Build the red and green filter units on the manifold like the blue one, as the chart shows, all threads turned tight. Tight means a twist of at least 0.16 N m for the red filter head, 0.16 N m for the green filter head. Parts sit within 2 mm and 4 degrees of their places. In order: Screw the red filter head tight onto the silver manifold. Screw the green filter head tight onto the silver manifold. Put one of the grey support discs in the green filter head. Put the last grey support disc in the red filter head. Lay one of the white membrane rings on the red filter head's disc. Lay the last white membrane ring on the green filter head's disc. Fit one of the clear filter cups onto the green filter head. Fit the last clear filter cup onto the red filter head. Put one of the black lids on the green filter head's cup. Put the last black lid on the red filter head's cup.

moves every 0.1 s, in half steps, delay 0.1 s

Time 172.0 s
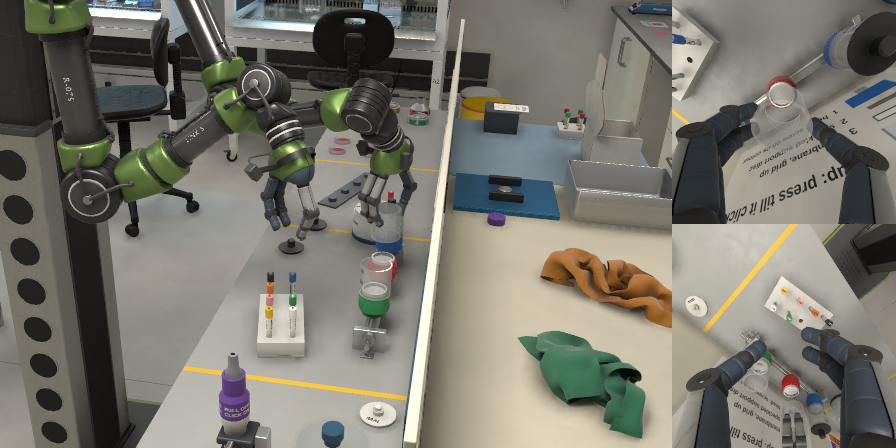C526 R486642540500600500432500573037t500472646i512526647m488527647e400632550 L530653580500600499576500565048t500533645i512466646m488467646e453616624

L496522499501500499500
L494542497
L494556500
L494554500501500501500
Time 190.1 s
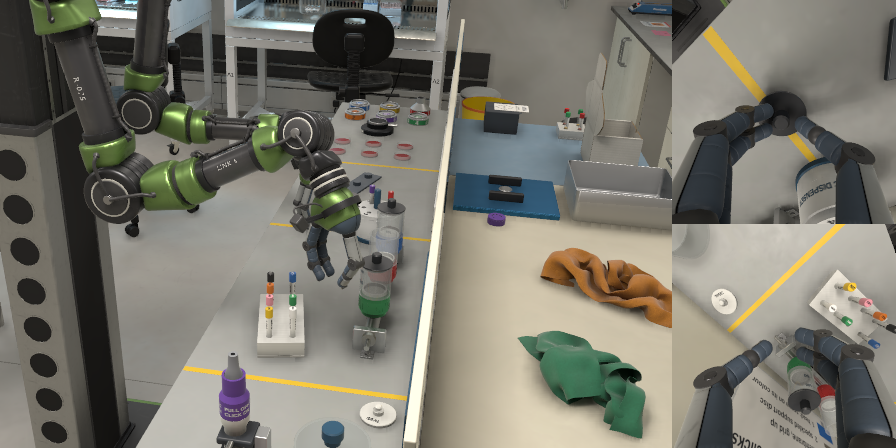C526 R505655521500600500429500570024t500479646i512520646m488520647e413630547 L493695664500600500576500565023t500521645i512480646m488481646e395630661

L497500500
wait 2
Lt500496500i500505500m500504500
hold
Lt500496500i500505500m500504500
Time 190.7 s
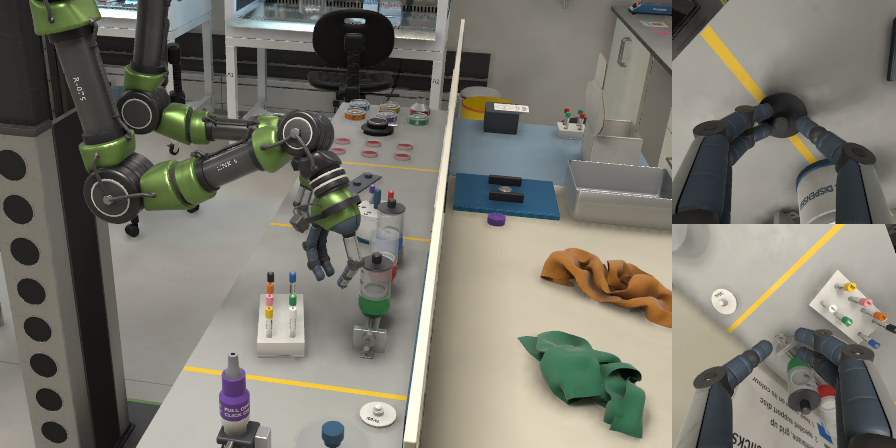C526 R505655521500600500429500570024t500479646i512520646m488520647e413630547 L493696664500600500576500565023t500521645i512481646m488481646e395630661

Lt500496500i500505500m500504500
Lt500496500i500505500m500504500
Lt500496500i500505500m500504500
Lt500496500i500505500m500504500
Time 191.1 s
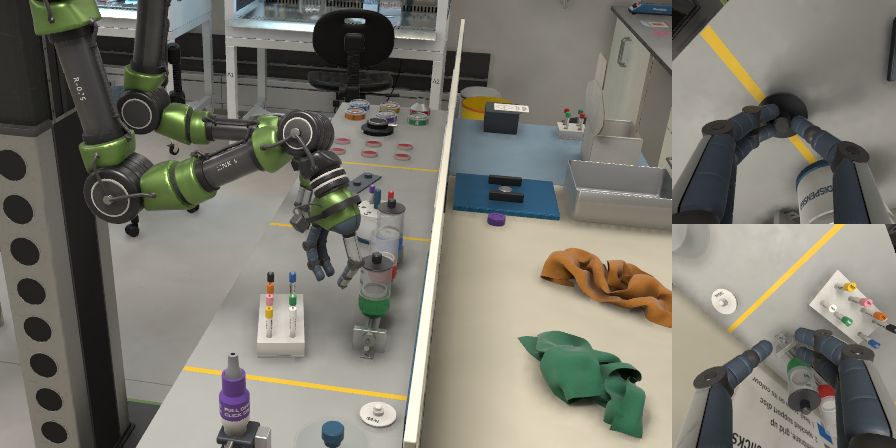C526 R505655521500600500429500570024t500479646i512520646m488520647e413630547 L493696664500600500576500565012t500516645i512487647m488486646e395630661

Lt500499500i500501500m500499500
Lt500495498i500504498m500503499
Lt500491495i500507496m500507497
Lt500488494i500510495m500510496
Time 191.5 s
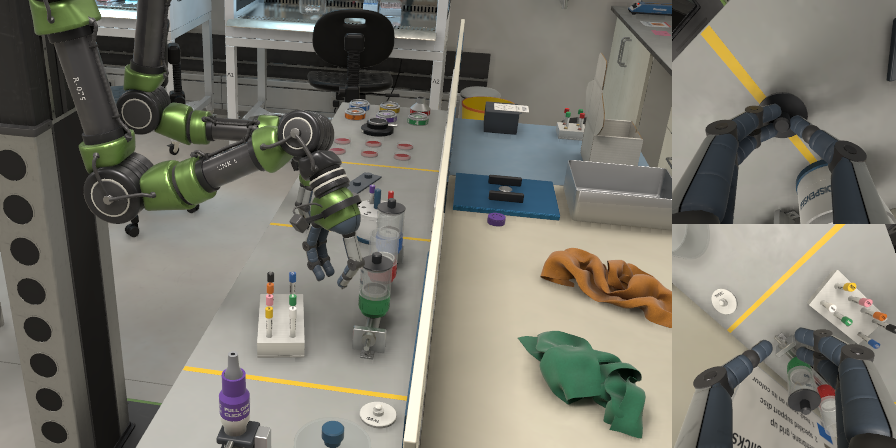C526 R505655521500600500429500570024t500479646i512520646m488520647e413630547 L493696664500600500576500565009t500514645i512489647m488487646e395630661

Lt500489495
hold
L499498501
Lt500490496
hold
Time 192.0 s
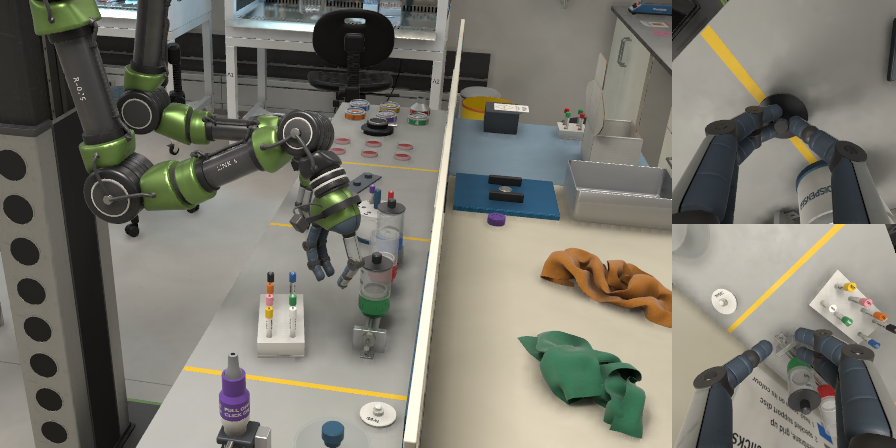C526 R505655521500600500429500570024t500479646i512520646m488520647e413630547 L493696664500600500576500565007t500513644i512489646m488488646e395630661

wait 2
L499492499
L499484499
L499464493
L499444482
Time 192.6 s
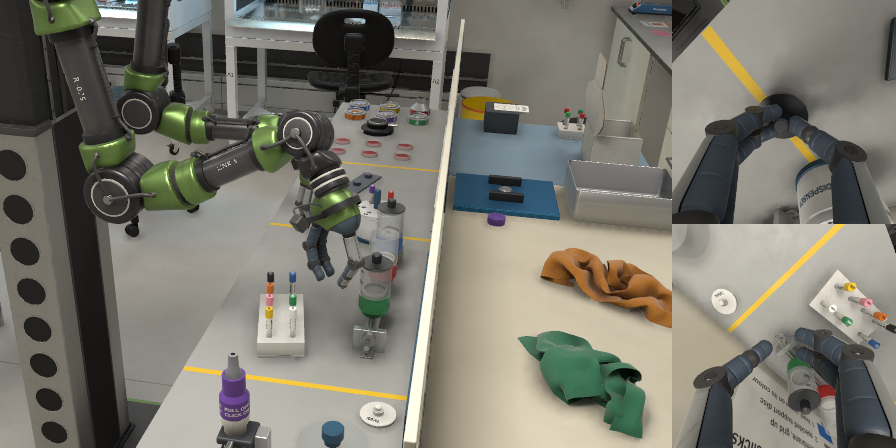C526 R505655521500600500429500570024t500479646i512520646m488520647e413630547 L493695664500600500576500565007t500513644i512489646m488488646e394630661

L499428456500502500500
L498424424500504500500
L501428395500506500500
L505434380
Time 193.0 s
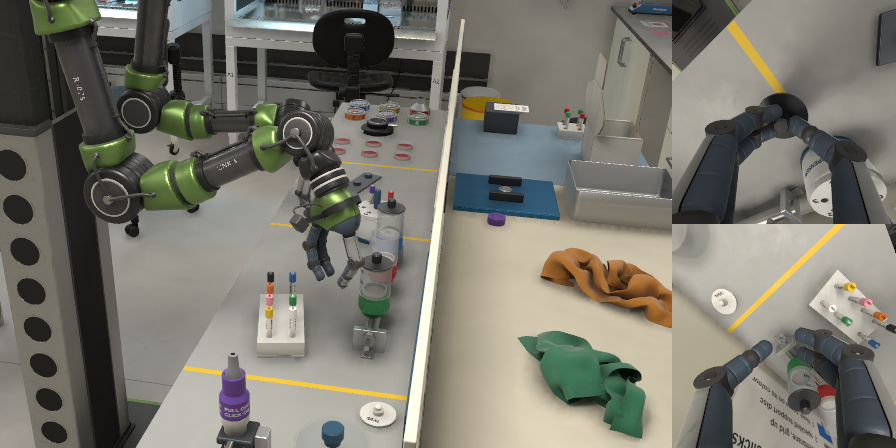C526 R505655521500600500429500570024t500479646i512520646m488520647e413630547 L494685658500600500577500564007t500513644i512489646m488488646e395630662

L511438374500504500500
L518442373500504500500
L525442374499506501500
L531442374499506501500
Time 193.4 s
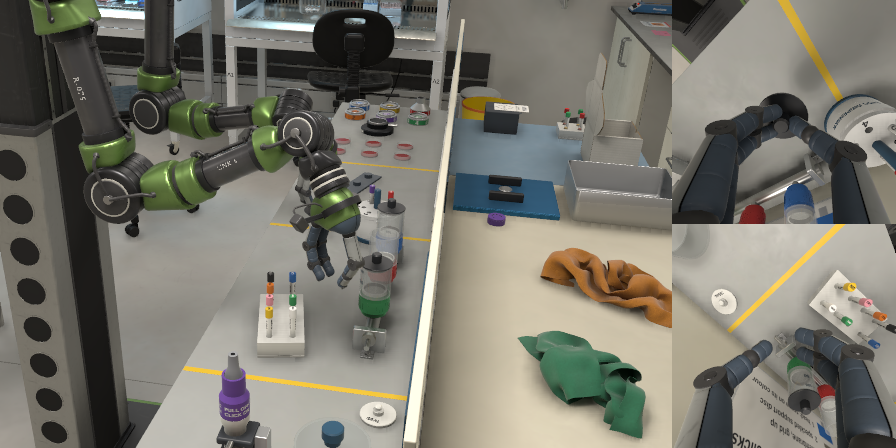C526 R505655521500600500429500570024t500479646i512520646m488520647e413630547 L495675638500600501579499562007t500513644i512489646m488488646e404631664

L539440377499506501500
L546438379
L552438382499504501500i500509497m500510496
L558440385499504499500
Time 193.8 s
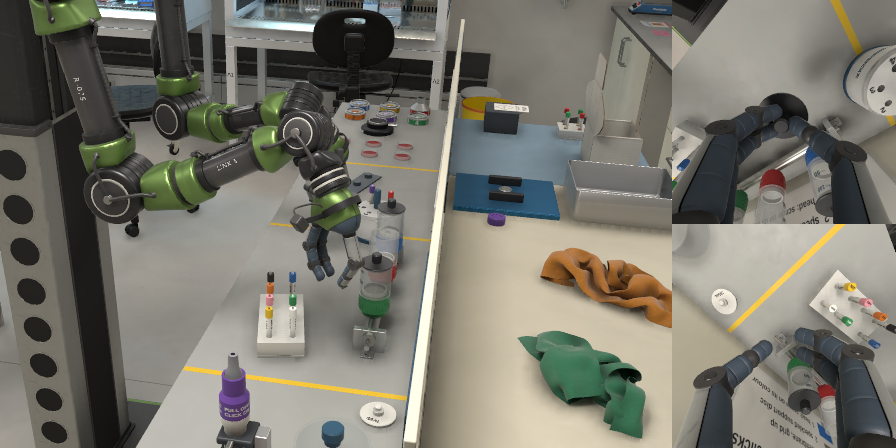C526 R505655521500600500429500570024t500479646i512520646m488520647e413630547 L502665618500600501581500559007t500513644i512489646m488488646e419632655

L563440390499506499500
L569440393
L575440396500506500500
L577440399
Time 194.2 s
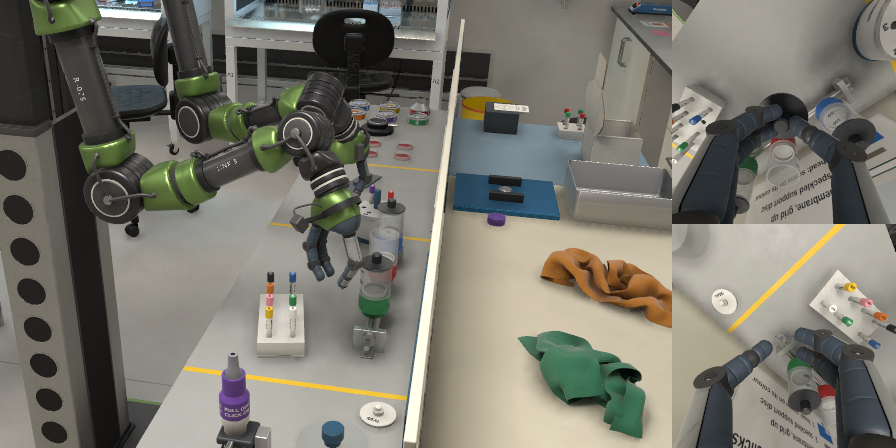C526 R505655521500600500429500570024t500479646i512520646m488520647e413630547 L512656600500600501582500557007t500513644i512489646m488488646e434628642

L577444407500506500500
L573448417
L561458434499504499500
L544468454
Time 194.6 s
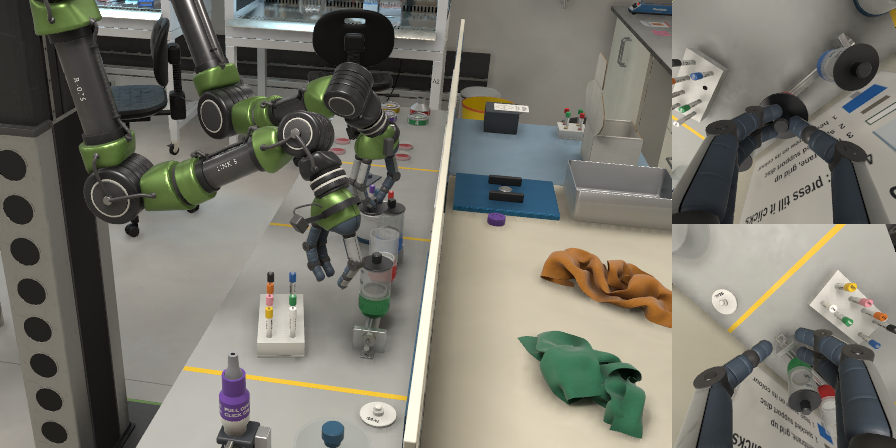C526 R505655520500600500429500570024t500479646i512520646m488520647e413630547 L525647584500600501584500555007t500513644i512489646m488488646e449619628

L527480473
hold
hold
hold
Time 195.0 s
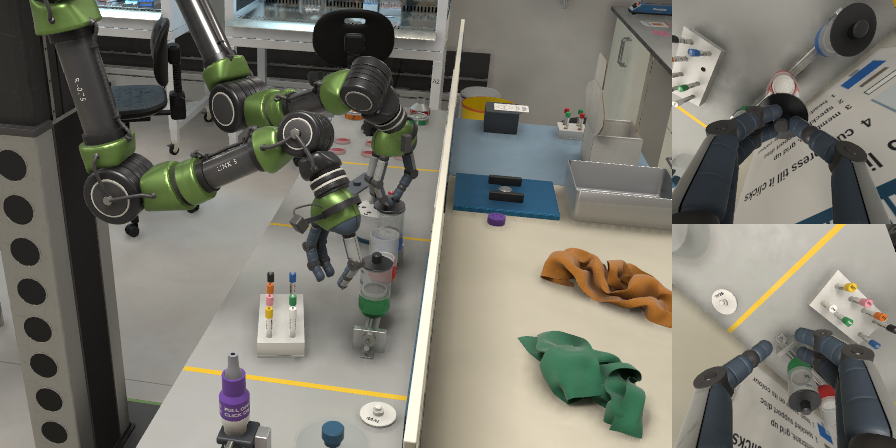C526 R505655520500600500429500570024t500479646i512520646m488520647e412630547 L531643578500600501584500554007t500513644i512489646m488488646e454614622

hold
L499498501
Lt500491497
L497502503
L496508507
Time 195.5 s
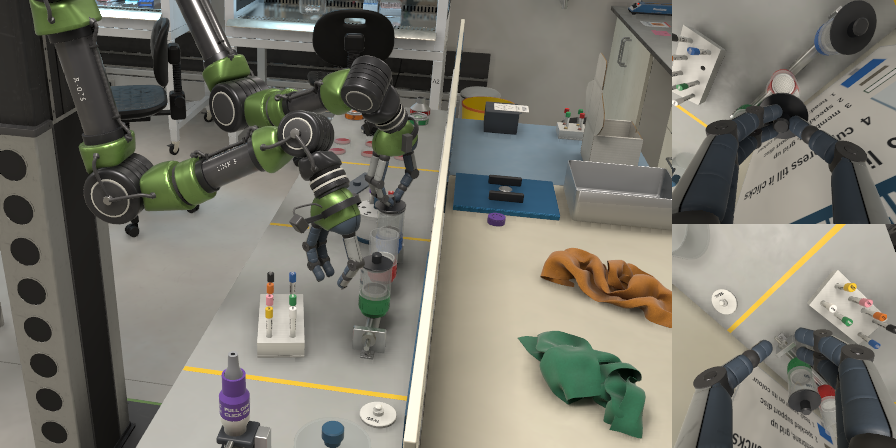C526 R505655520500600500429500570024t500479646i512520646m488520647e412630547 L531643577500600501584500554007t500513644i512490646m488488646e454614622

L491524511
L489544517497500500500
L489560517
L490564513
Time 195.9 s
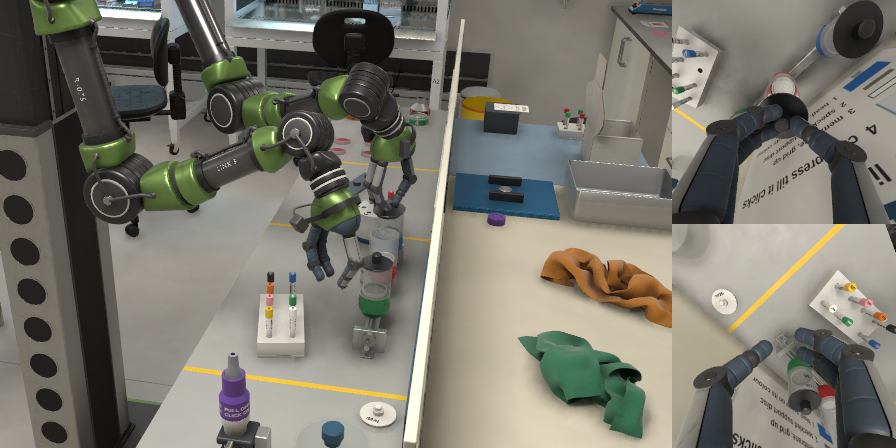C526 R505655520500600500429500570024t500479646i512520646m488520647e412630547 L530648579500600500584500554007t500513645i512490646m488488646e453616624

L496556507
L497544503
L499532501
L499526501
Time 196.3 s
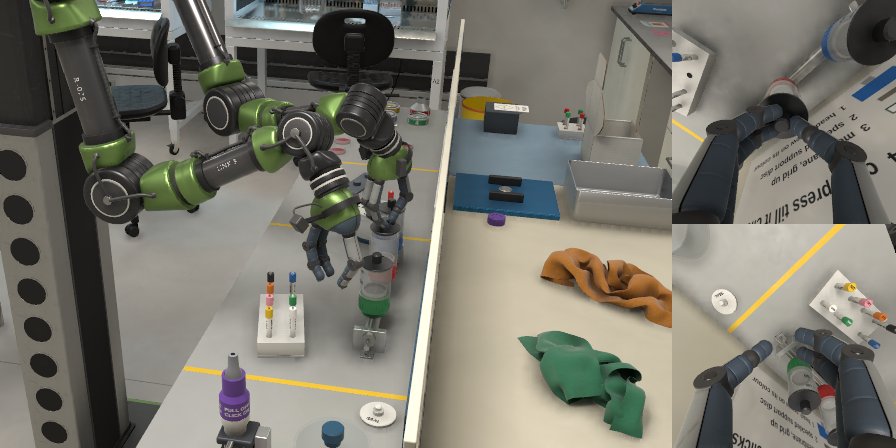C526 R505655520500600500429500570024t500479646i512520646m488520647e412630547 L530657580500600500584500554007t500513645i512490646m488488646e451618626

L497522503
L497520503
L497520503
hold
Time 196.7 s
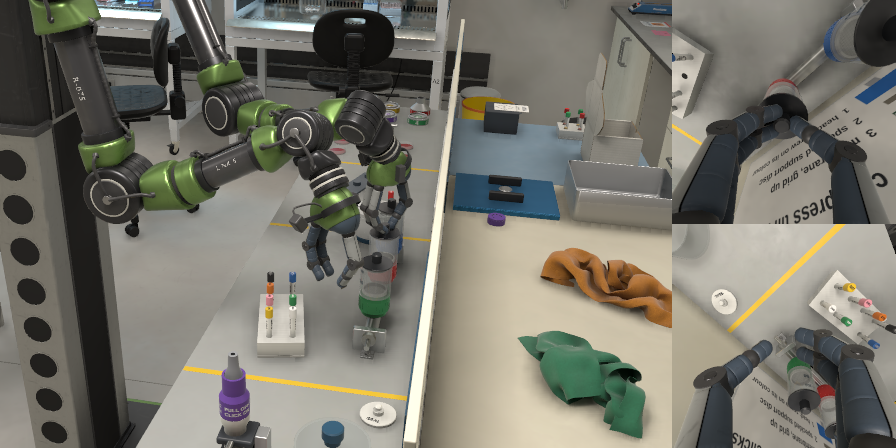C526 R504654521500600500429500570024t500479646i512520646m488520647e413630547 L529660580500600499584500554006t500513645i512490646m488489646e450618627

L499514501
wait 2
L499508501t500493497i500506497m500507497
L499502501t500498499i500502499m500502499
L499498501t500501500i500499500m500499500
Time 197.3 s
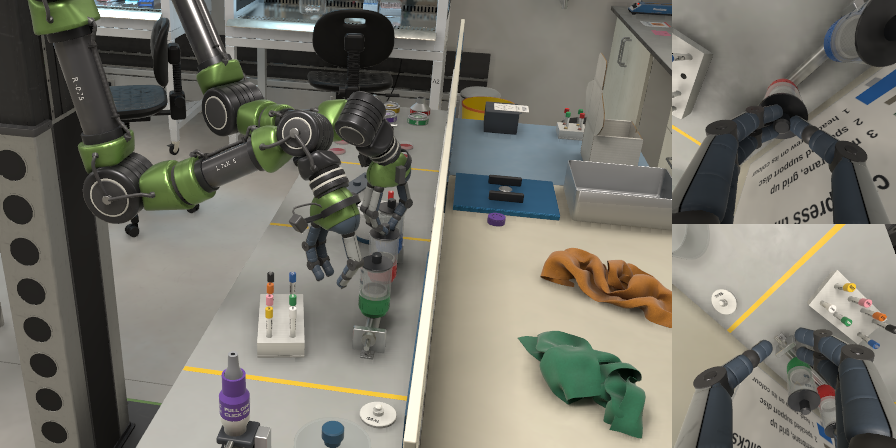C526 R505655521500600500429500570024t500479646i512520646m488520647e413630547 L529660580500600499584500554007t500513644i512490646m488488645e450618627

L499496501t500501500m500499500
Lt500502500i500498500m500498500
L496496501t500504500i500497500m500497500
Lt500506500i500493500m500495500
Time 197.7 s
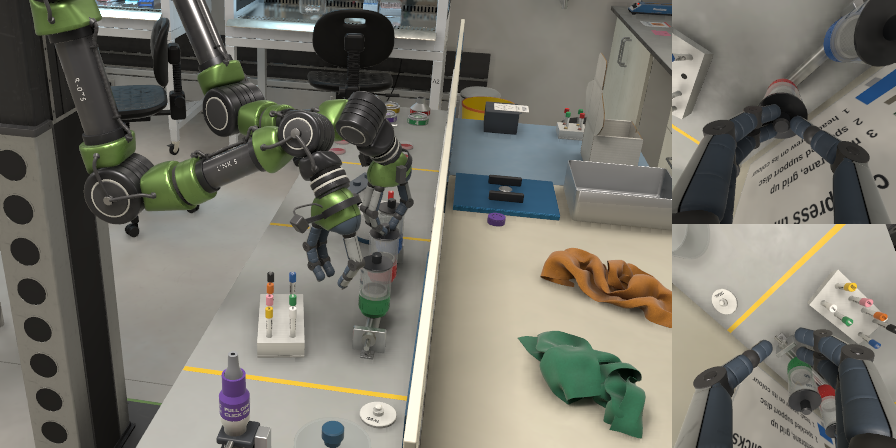C526 R505655520500600500429500570024t500479646i512520646m488520647e413630547 L530660580500600499584500554011t500515644i512487646m488486646e450618627

Lt500504501i500492501m500495501
Li500495501
L499496501t500501501
L499490501
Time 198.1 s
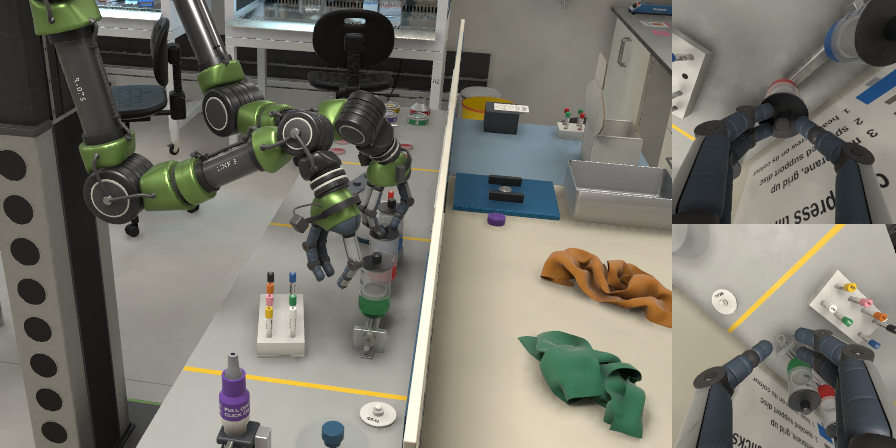C526 R505655520500600500429500570024t500479646i512520646m488520647e413630547 L529659580500600499584500554022t500520645i512480647m488481646e450618627

L499480501t500503500i500497500m500496500
L497462503t500503500
L491444503t500504500i500497500m500496500
L476428507t500504500i500496500m500496500
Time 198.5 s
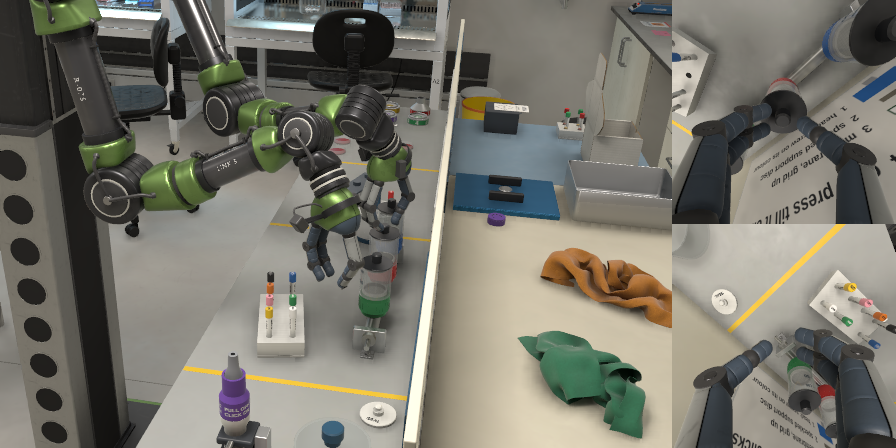C526 R505655520500600500429500570024t500479646i512520646m488520647e413630547 L529656580500600499584500554028t500523645i512478647m488478647e450618626

L456420509t500504500i500496500m500496500
L442426512t500505500i500495500m500495500
L439440512
L449458511t500507500i500493500m500493500
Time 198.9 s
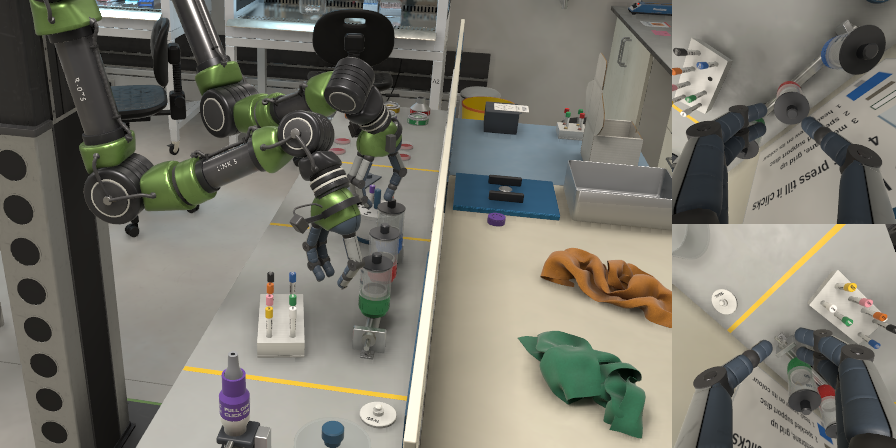C526 R505655520500600500429500570024t500479646i512520646m488520647e413630547 L523644581501600499584500554038t500528646i512473647m488473647e449619626

L463472508t500505500
hold
L490492504
hold
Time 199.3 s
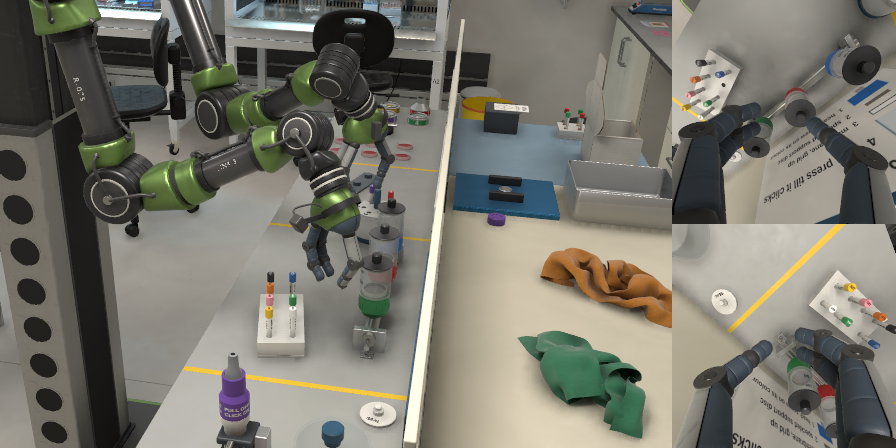C526 R505655520500600500429500570024t500479646i512520646m488520647e413630547 L517639582500600499584500554049t500534646i512468647m488467647e446620627

hold
hold
hold
hold
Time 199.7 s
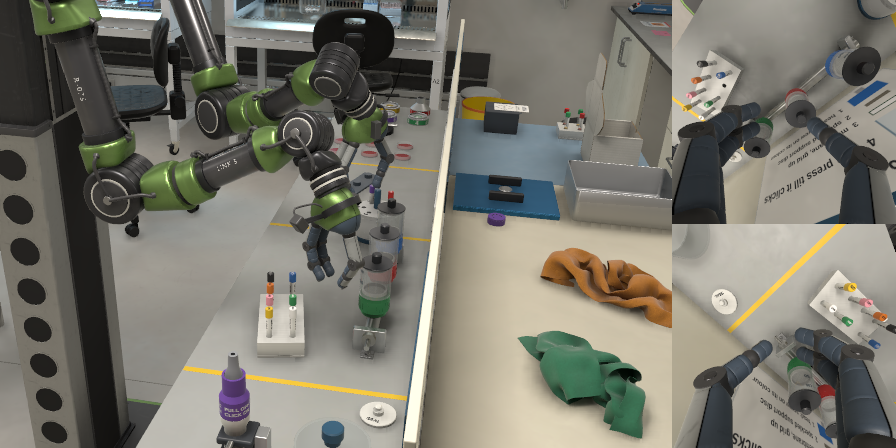C526 R505655520500600500429500570024t500479646i512520646m488520647e413630547 L517639582500600499584500554049t500534646i512467647m488467647e446620627

hold
hold
hold
hold
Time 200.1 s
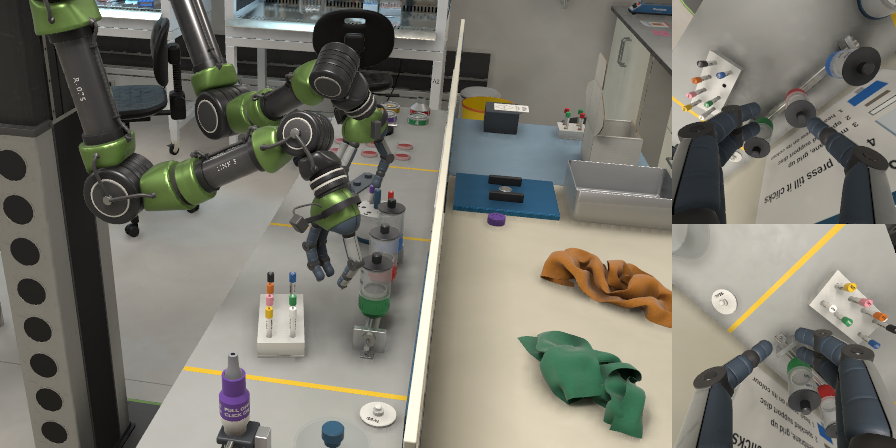C526 R505655520500600500429500570024t500479646i512520646m488520647e413630547 L517639582500600499584500554049t500534646i512467647m488467647e446620627

done
